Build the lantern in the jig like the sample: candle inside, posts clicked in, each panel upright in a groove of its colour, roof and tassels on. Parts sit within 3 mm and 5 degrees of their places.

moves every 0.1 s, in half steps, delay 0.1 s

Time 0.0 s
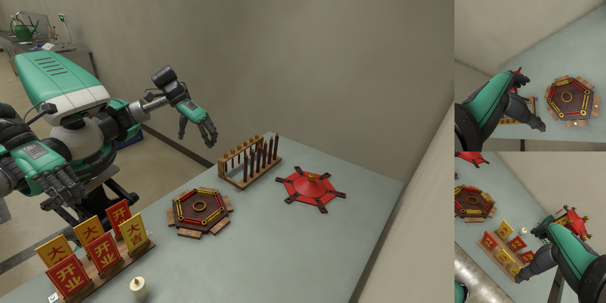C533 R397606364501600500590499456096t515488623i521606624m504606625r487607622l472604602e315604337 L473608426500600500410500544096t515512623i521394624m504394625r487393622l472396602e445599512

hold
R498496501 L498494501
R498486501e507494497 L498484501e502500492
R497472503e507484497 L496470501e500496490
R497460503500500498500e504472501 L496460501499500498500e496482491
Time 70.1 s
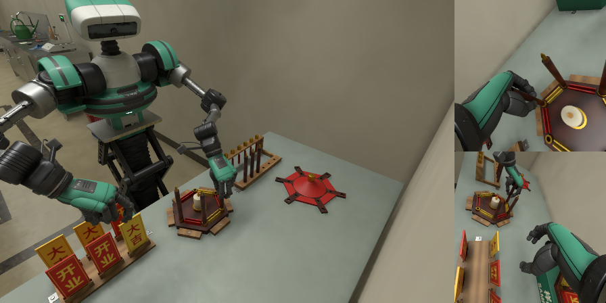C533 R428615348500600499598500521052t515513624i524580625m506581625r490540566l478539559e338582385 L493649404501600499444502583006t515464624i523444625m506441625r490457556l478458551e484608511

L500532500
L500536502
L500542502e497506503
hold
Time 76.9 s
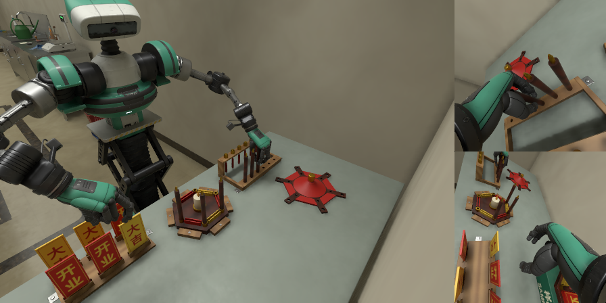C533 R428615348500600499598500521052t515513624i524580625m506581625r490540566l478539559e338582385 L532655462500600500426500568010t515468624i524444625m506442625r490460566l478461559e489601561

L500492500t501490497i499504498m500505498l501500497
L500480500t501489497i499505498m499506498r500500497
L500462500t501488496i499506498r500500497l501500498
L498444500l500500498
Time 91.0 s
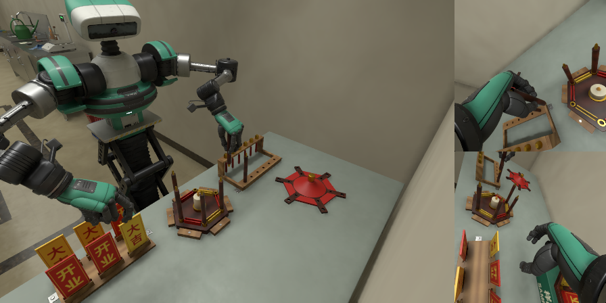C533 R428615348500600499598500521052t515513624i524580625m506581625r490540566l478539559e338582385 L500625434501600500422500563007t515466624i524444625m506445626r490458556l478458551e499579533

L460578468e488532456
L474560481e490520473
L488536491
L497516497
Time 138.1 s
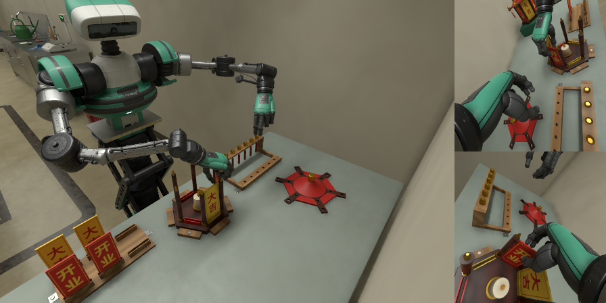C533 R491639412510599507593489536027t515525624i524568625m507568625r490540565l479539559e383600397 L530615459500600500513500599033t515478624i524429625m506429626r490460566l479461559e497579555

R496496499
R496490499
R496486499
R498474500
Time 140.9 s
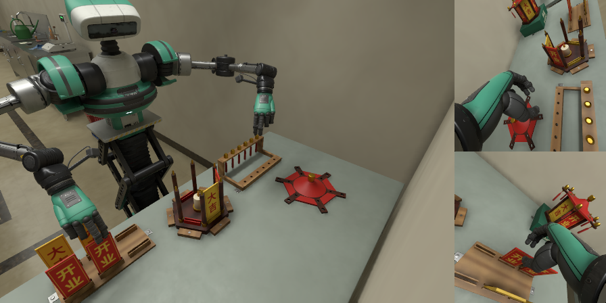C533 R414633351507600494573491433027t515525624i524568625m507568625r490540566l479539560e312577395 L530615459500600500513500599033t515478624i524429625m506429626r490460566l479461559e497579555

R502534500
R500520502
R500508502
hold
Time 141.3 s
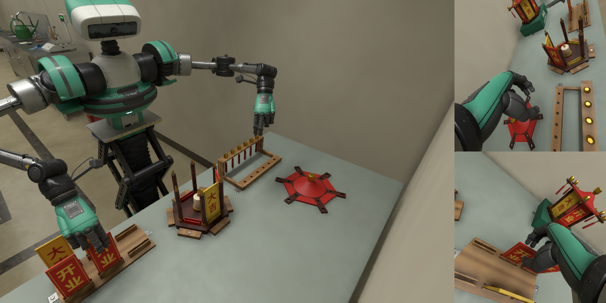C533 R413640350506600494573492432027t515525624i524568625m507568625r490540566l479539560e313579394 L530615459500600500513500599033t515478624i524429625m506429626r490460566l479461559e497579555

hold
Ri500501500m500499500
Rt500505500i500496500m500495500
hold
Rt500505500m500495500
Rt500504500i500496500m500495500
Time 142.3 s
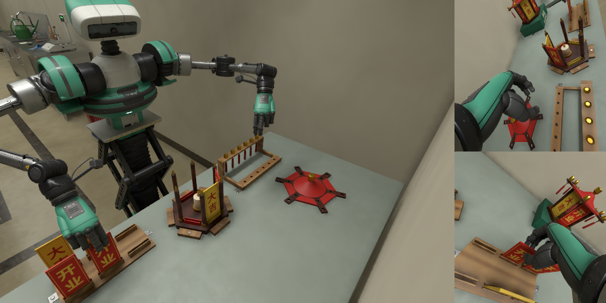C533 R413640350506600494573492432011t515533624i524561625m507559625r490540566l479539560e313579394 L530615459500600500513500599033t515478624i524429625m506429626r490460566l479461559e497579555

Rt500504500i500496500m500494500
Rt500504500i500496500m500495500
Rt500501500i500496500m500499500
Rt500500499i500495500
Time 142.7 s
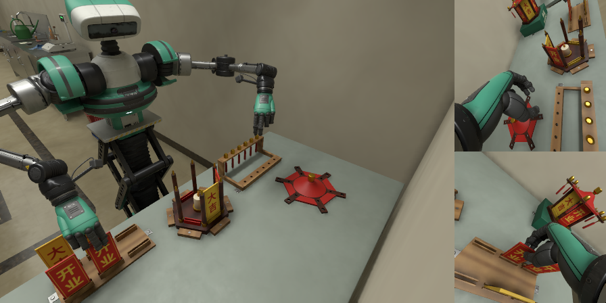C533 R413640350506600494573491432003t515537625i524556625m507553626r490540566l479539560e313579394 L530615459500600500513500599033t515478624i524429625m506429626r490460566l479461559e497579555

Rt500502499m499497499
Rt502521492i498492496m498488494r500500499l500500499
Rt505538481i496485492m498481489r500500497l501500497
Rt507547470i494480488m498477484
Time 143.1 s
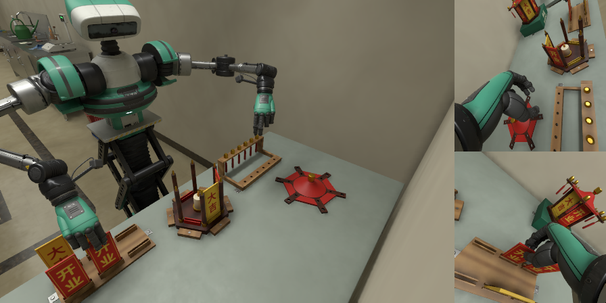C533 R413640350506600494573492432000t515537624i524552625m506552626r490540566l478539559e313579394 L530615459500600500513500599033t515478624i524429625m506429626r490460566l479461559e497579555

R500488500t507545471r500500497
R500472500m498476484r500500497l501501497
R501460502
R503456505r500500497
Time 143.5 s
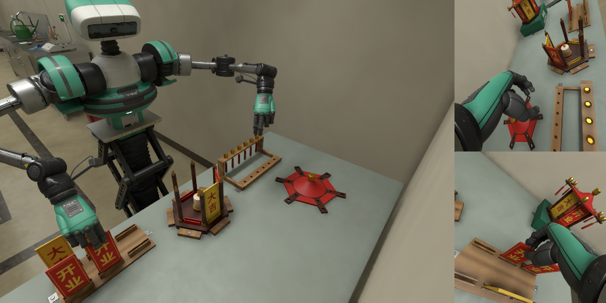C533 R413638350506600494573491432000t515540624i524552625m506552626r490540562l479539556e313578394 L530615459500600500513500599033t515478624i524429625m506429626r490460566l479461559e497579555

R512448517r500501497l500500498
R528438531502500500500
R542432549504500501500i494479488r500501497l500500498
R554428560505500503500e542508477
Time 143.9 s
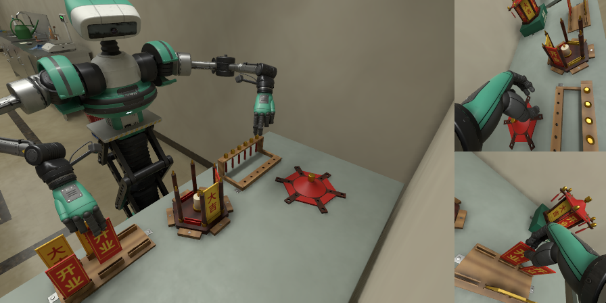C533 R416627354506600494573492432000t515540624i524552625m506552626r490541559l479540553e313577394 L530615459500600500513500599033t515478624i524429625m506429626r490460566l479461559e497579555

R558430567e555514474
R560432569503500503500r499501499l500501499
R561440574505500503500
R563440574505500503500
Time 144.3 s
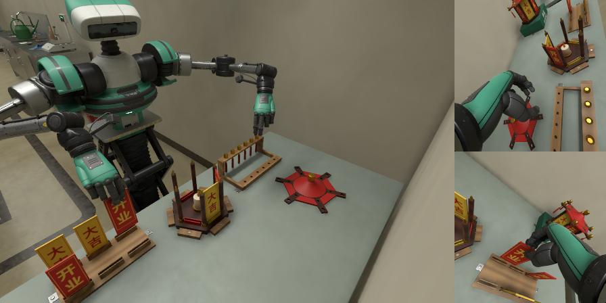C533 R428613367505600497572495431000t515540624i524552625m506552626r490541557l479540552e324580389 L530615459500600500513500599033t515478624i524429625m506429626r490460566l479461559e497579555

R565444575505500503500r500502499l500501499
R565446575505500503500
R566452577505500503500
R568456580505498503500e604486496
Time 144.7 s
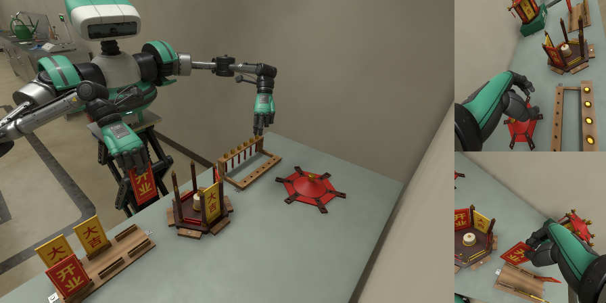C533 R441601382503600501572499431000t515540624i524552625m506552626r490543556l478542551e344583384 L530615459500600500513500599033t515478624i524429625m506429626r490460566l479461559e497579555

R567464581
R569472584504500501500
R564488579504500501500
R556504567504500501500
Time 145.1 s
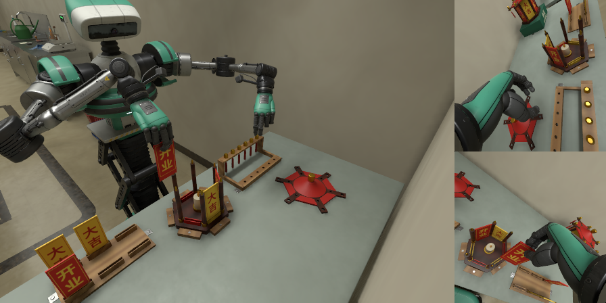C533 R455594399501600505572502431000t515540624i524552625m506552626r490543556l478542551e366580385 L530615459500600500513500599033t515478624i524429625m506429626r490460566l479461559e497579555

R542524549
R527540533502500500500
R514562518
R507582506
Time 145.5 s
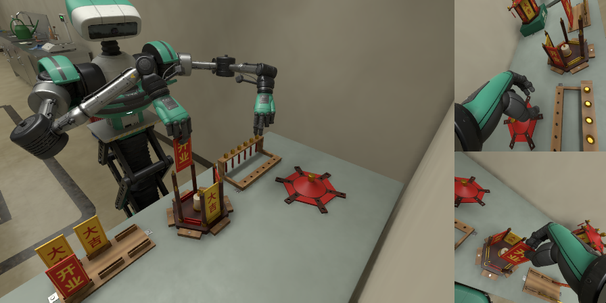C533 R465598410500600507572504431000t515540624i524552625m506552626r490543556l478542551e377582389 L530615459500600500513500599033t515478624i524429625m506429626r490460566l479461559e497579555

R502596500
R500602500e475540502
R498592500e477532503
R498572500
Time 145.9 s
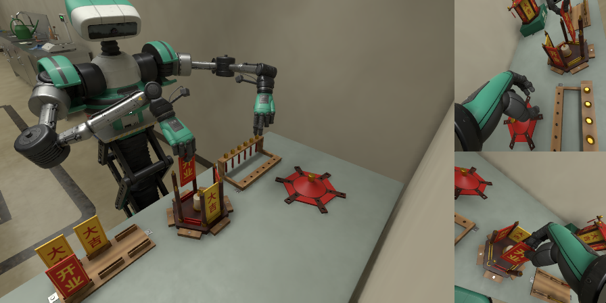C533 R466617411500600507572505431000t515540624i524552625m506552626r490543556l478542551e374590389 L530615459500600500513500599033t515478624i524429625m506429626r490460566l479461559e497579555

R498546500
R500524500500502500500t507543473m497476483
R500512500
R500510500
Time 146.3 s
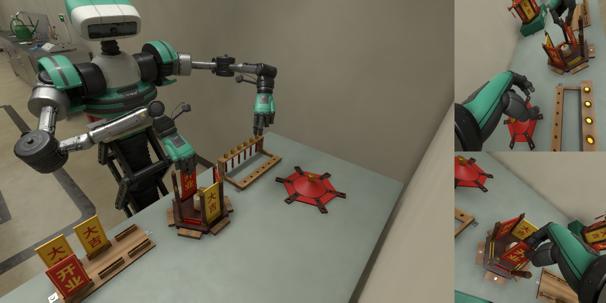C533 R466628411500600507572505431000t515540624i524552625m506552625r490543556l478542551e372594390 L530615459500600500513500599033t515478624i524429625m506429626r490460566l479461559e497579555

R500508500
hold
hold
R497500503
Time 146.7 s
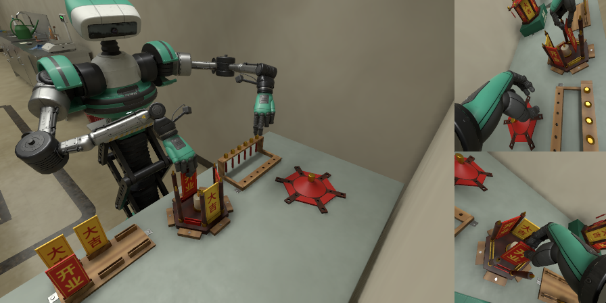C533 R466630411500600507572505431000t515540624i524552625m507552625r490543556l478542551e372595390 L530615459500600500513500599033t515478624i524429625m506429626r490460566l479461559e497579555

R487502513502498499500
R478506524502496499500
R480510522502494499500
R487514513
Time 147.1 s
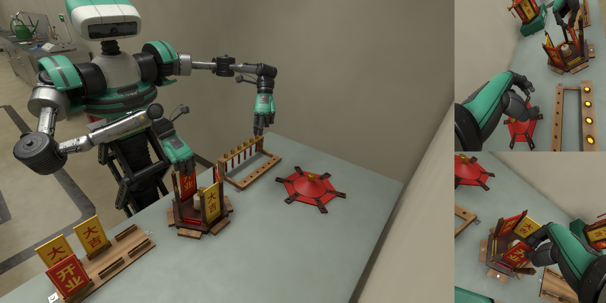C533 R464631413501600508573505432000t515540624i524552625m507552625r490543556l478542551e370596390 L530615459500600500513500599033t515478624i524429625m506429626r490460566l479461559e497579555

R495510505
hold
hold
hold
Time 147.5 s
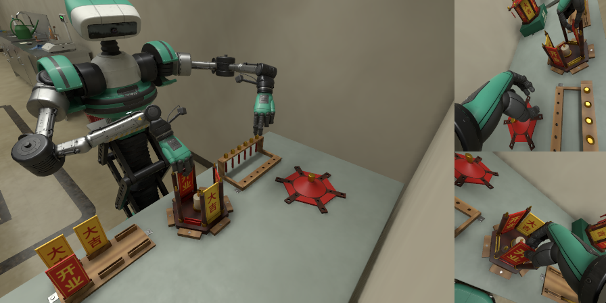C533 R462633415501600509574505433000t515540624i524552625m507552625r490543556l478542551e368597390 L530615459500600500513500599033t515478624i524429625m506429626r490460566l479461559e497579555

R500500502
R500502502500502500500
R498506501
R498506500
R498504500
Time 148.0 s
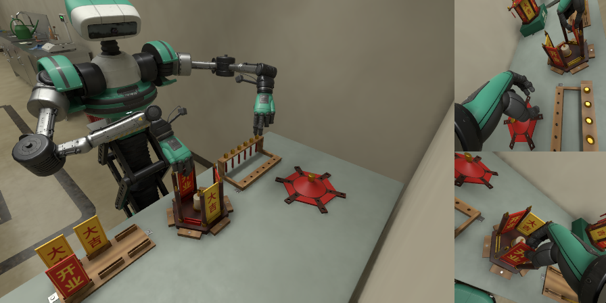C533 R462633416501600509573505432000t515540624i524552625m507552625r490543556l478542551e369598390 L530615459500600500513500599033t515478624i524429625m506429626r490460566l479461559e497579555

R499504498
hold
R499504498
R498504501498500500500
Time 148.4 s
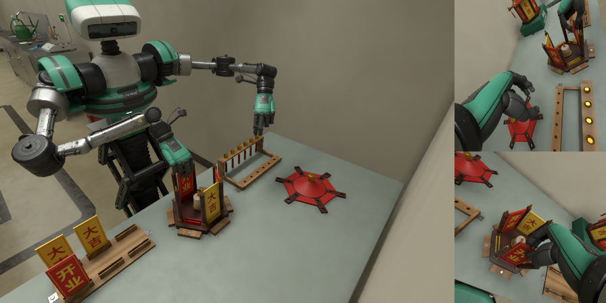C533 R462634415501600509573505432000t515540624i524552625m507552625r490543556l478542551e368598390 L530615459500600500513500599033t515478624i524429625m506429626r490460566l479461559e497579555

R494504507495500497500
R492502515491498496500
R493504519487498495500
R495504519485500494500
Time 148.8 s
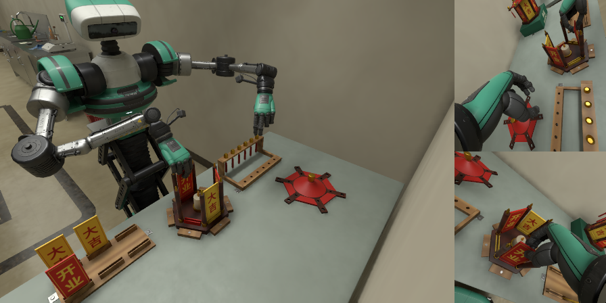C533 R461635416503600505574502433000t515540624i524552625m507552625r490543556l478542551e367599390 L530615459500600500513500599033t515478624i524429625m506429626r490460566l479461559e497579555

R496504518487500495500
R496502509492500498500
R497500503
hold
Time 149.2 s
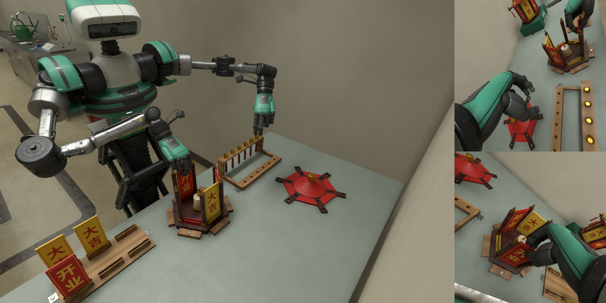C533 R460636419506600497574494433000t515540624i524552625m507552625r490543556l478542551e369600391 L530615459500600500513500599033t515478624i524429625m506429626r490460566l479461559e497579555

R500498500
Rt505540476i495481489m497477484
R499502504498500500500t504534482i496484492m497480487
R496506507495500497500t502527488i497488494m498483490r500501499l500501499
R497508505t501519493i499492497m498487493r500501498
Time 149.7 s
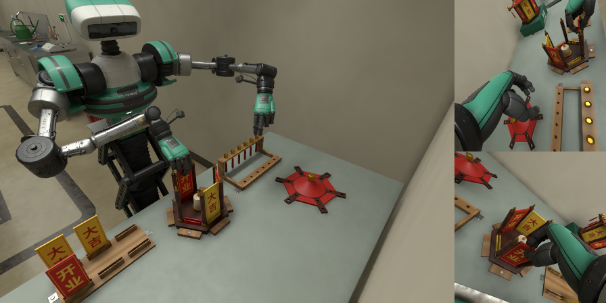C533 R460636420506600496574493433000t515540624i521553624m507552625r490543556l478542551e369600391 L530615459500600500513500599033t515478624i524429625m506429626r490460566l479461559e497579555

R498508501t500511497i501496499m499491495
R500506500t499508498i500498499m498493496r499500500
R500504500t498507498i500499499m497494497r500499501l501499501
R500504500t499506498i500499500m499495498r500499502l501499502
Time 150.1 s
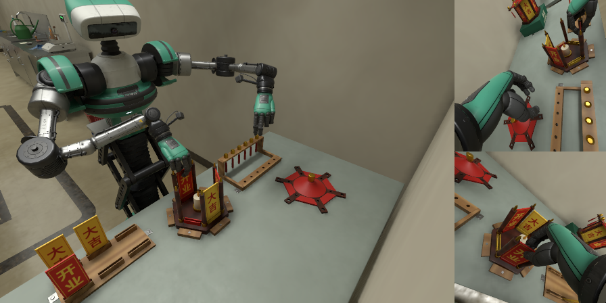C533 R460638420507600494574491433000t515538625i523553625m507552626r490544555l478543550e368601392 L530615459500600500513500599033t515478624i524429625m506429626r490460566l479461559e497579555

Rt500505498i500499500m500496498r500499503l501499503
Rt500504499i500500501m500497498r500499503l501499503
Rr500499504l501499503
Rt500503499m499498499r500500502
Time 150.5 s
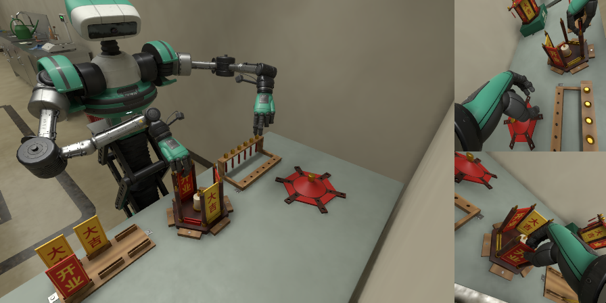C533 R460638420507600494574491433001t515537625i524554626m507552625r490542558l478541553e368601392 L530615459500600500513500599033t515478624i524429625m506429626r490460566l479461559e497579555

Rt500501500i500499499m500499500r500500499l500500499
Rt500499500i500500499m500500501
Rt500499500i500501500m500501500r500500498
Rt500498500i500502500m500502500l500501499
Rt500498499i500503500m500503499
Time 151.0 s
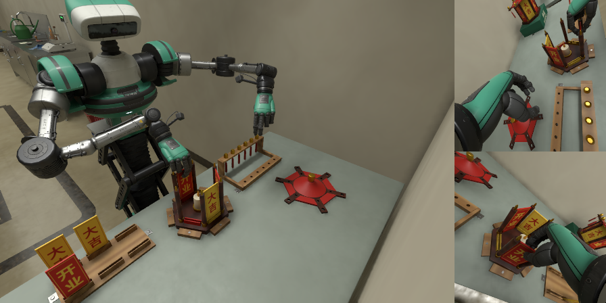C533 R460638420507600494574491433003t515536625i524554625m507553626r490542558l478541552e368601392 L530615459500600500513500599033t515478624i524429625m506429626r490460566l479461559e497579555

Rt500495500i500506500m500507500r500500501l500500501
Rt500490499i500511500m500513499r500499504l500500503
Rt500491500i500511500m500512500l501498505
Rr500500504l500499503
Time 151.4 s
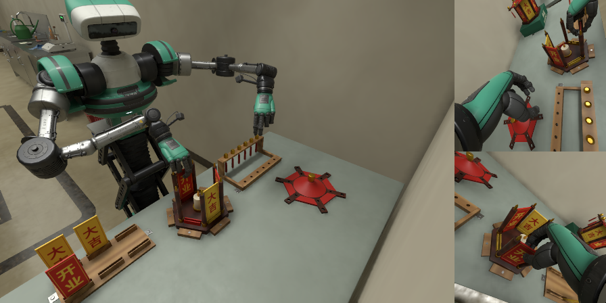C533 R460638420507600494574491433014t515531625i524560625m507560625r490542559l478541553e368601392 L530615459500600500513500599033t515478624i524429625m506429626r490460566l479461559e497579555

Rt500498500r500500503
Rl500500502
Rr500500502
Rr500500502
Rl501500501
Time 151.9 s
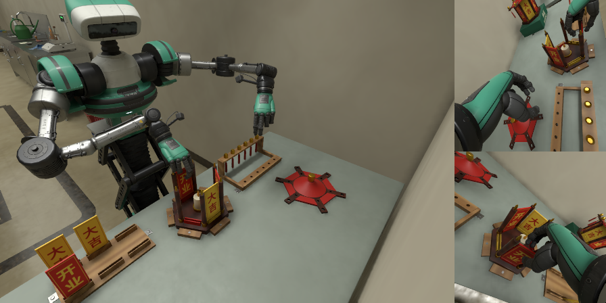C533 R460638420507600494574491433028t515525624i524568625m507568625r490542564l478540558e368601392 L530615459500600500513500599033t515478624i524429625m506429626r490460566l479461559e497579555

Rr500499501
Rr500499501
Rl500499501
R503500497
R508500494e505492497
hold
R505498497
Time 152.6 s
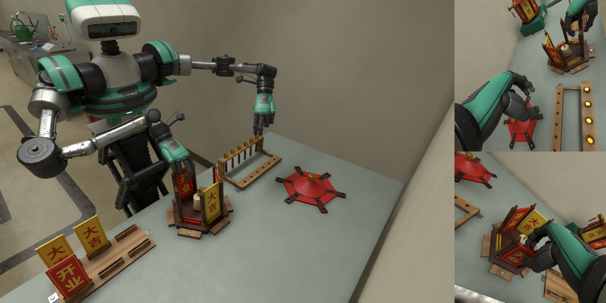C533 R460638419507600494574491433028t515525624i524568625m507568625r490540566l478539559e369600392 L530615459500600500513500599033t515478624i524429625m506429626r490460566l479461559e497579555

hold
R500498498
hold
hold
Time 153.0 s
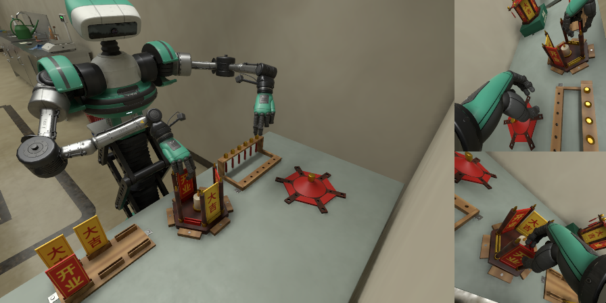C533 R461638419507600494574491433028t515525624i524568625m507568625r490540566l478539559e369600391 L530615459500600500513500599033t515478624i524429625m506429626r490460566l479461559e497579555

hold
R498500501
hold
hold
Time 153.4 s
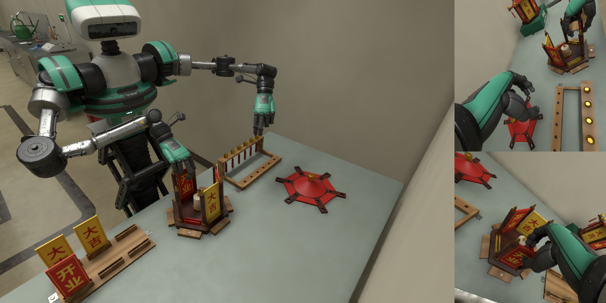C533 R461638419507600494574491433028t515525624i524568625m507568625r490540566l478539559e369600391 L530615459500600500513500599033t515478624i524429625m506429626r490460566l479461559e497579555

hold
R492496506
R487494511
R489488510
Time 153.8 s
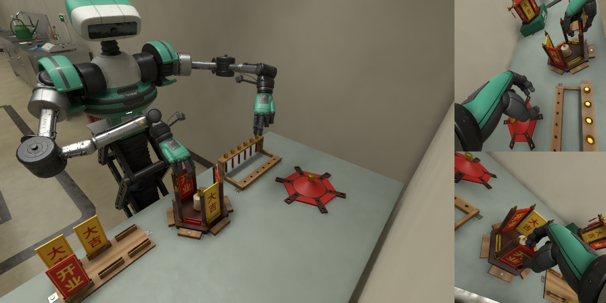C533 R460638420507600494574491433028t515525624i524568625m507568625r490540566l478539559e369600391 L530615459500600500513500599033t515478624i524429625m506429626r490460566l479461559e497579555

R497482503
R500470500
R500458500
R496458499
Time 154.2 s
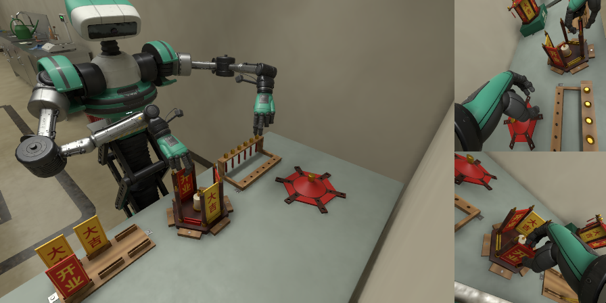C533 R459634421507600494574491433028t515525624i524568625m507568625r490540566l478539559e369599391 L530615459500600500513500599033t515478624i524429625m506429626r490460566l479461559e497579555

R491464494
R476476478
R458482461e445480481
R438488442e413474478
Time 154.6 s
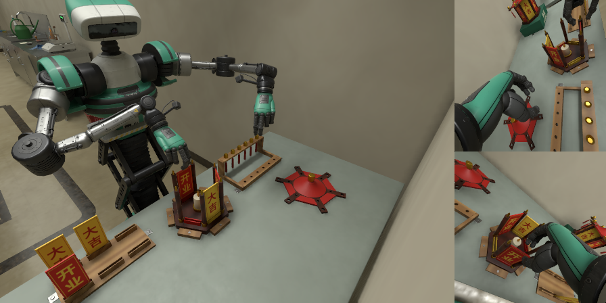C533 R457627419507600494574491433028t515525624i524568625m507568625r490540566l478539559e367596390 L530615459500600500513500599033t515478624i524429625m506429626r490460566l479461559e497579555

R424490429e393470483
R417494423e377470492
R417496423e374462501
R417498423500502500500e376454512
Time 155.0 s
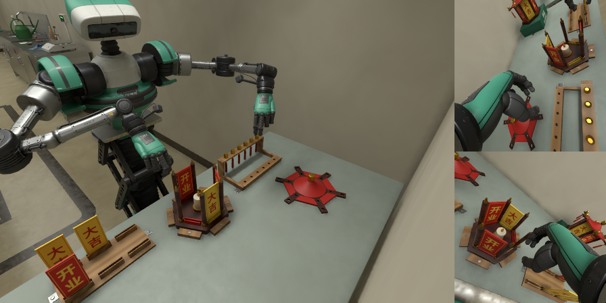C533 R442625406507600494574491433028t515525624i524568625m507568625r490540566l478539559e346591386 L530615459500600500513500599033t515478624i524429625m506429626r490460566l479461559e497579555

R417500425e380448523
R417502423e387440533
R417506423
R417508423
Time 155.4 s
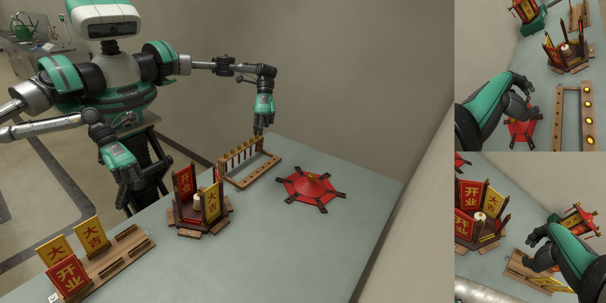C533 R425625390507600494574491433028t515525624i524568625m507568625r490540566l478539559e321580390 L530615459500600500513500599033t515478624i524429625m506429626r490460566l479461559e497579555

R417510423502502500500
R419516426
R422520428
R436528442
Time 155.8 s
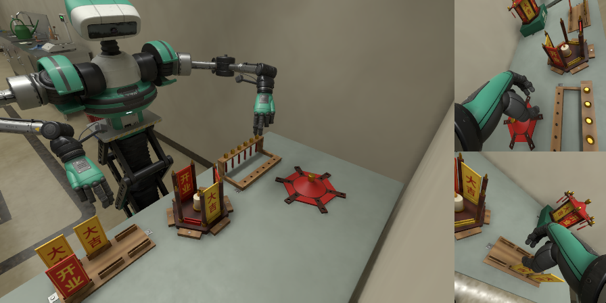C533 R408627374506600494573491432028t515525624i524568625m507568625r490540566l478539559e303568401 L530615459500600500513500599033t515478624i524429625m506429626r490460566l479461559e497579555

R455534457
R474544478
R492546492
R500540500
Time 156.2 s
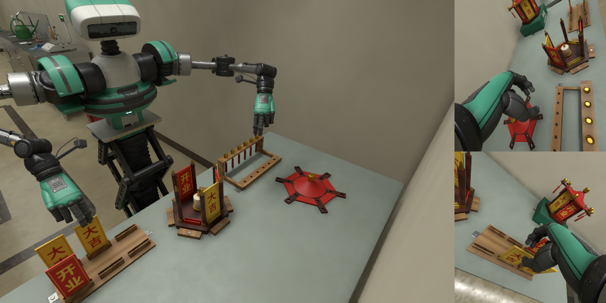C533 R397634365506600494573492432028t515525624i524568625m507568625r490540566l478539559e299563406 L530615459500600500513500599033t515478624i524429625m506429626r490460566l479461559e497579555

R502526500
R500514500
hold
hold
